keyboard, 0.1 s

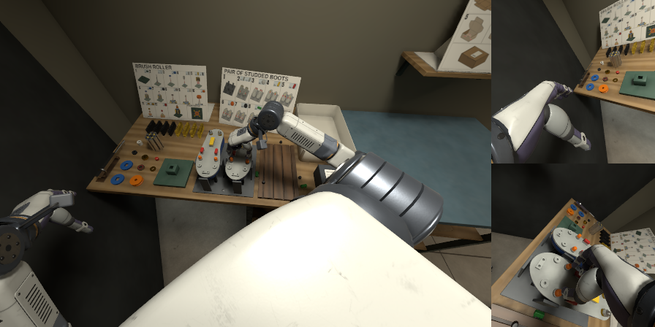R -26 517 412, 1 100 0, -99 1 14, 29, tips 15 16 124, 15 78 125, 6 43 74, -10 41 66, -22 39 60. L -437 419 146, -5 98 20, 69 18 -70, 96, tips 15 12 123, 21 -106 124, 4 -106 125, -13 -107 122, -28 -104 102. Base. Head -40 54. Camera 672, 0 81 58, 100 0 0

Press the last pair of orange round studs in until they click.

R> f3
